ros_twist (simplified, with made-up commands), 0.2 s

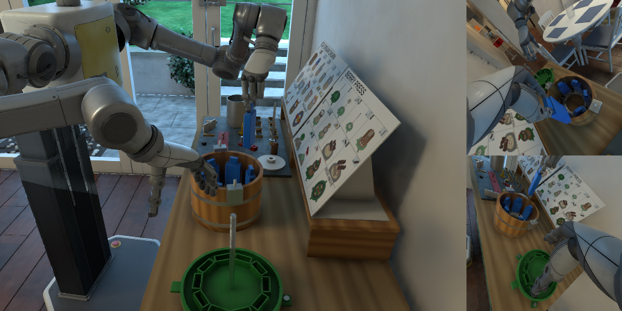R 462 -409 1056, 0 0 -100, 68 73 0, 104, tips 9 -10 133, 25 112 135, 6 113 135, -11 113 131. L 566 -48 1120, 0 0 -100, 20 98 0, 11, tips 15 -31 134, 17 -68 136, 7 -49 67, -11 -46 60. Base. Camera 637 -931 1463, -11 86 -50, 99 14 2

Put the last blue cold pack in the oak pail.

right_twist: {linear: {x: 0.000, y: -0.002, z: -0.001}, angular: {x: 0.00, y: 0.00, z: 0.00}}
right_gripper: {position: 0.104}
right_thumb: {thumb_x: 0.000, thumb_y: 0.000, thumb_z: 0.000}
right_index: {index_x: 0.000, index_y: 0.000, index_z: 0.000}
right_middle: {middle_x: 0.000, middle_y: 0.000, middle_z: 0.000}
right_ring: {ring_x: 0.000, ring_y: 0.000, ring_z: 0.000}
left_twist: {linear: {x: 0.012, y: -0.262, z: 0.003}, angular: {x: -0.04, y: 0.01, z: -1.04}}
left_gripper: {position: 0.000}
left_thumb: {thumb_x: 0.000, thumb_y: 0.000, thumb_z: 0.000}
left_index: {index_x: 0.000, index_y: 0.000, index_z: 0.000}
left_middle: {middle_x: 0.000, middle_y: 0.000, middle_z: 0.000}
left_ring: {ring_x: 0.000, ring_y: 0.000, ring_z: 0.000}
cmd_vel: {linear: {x: 0.000, y: 0.000}, angular: {z: 0.00}}
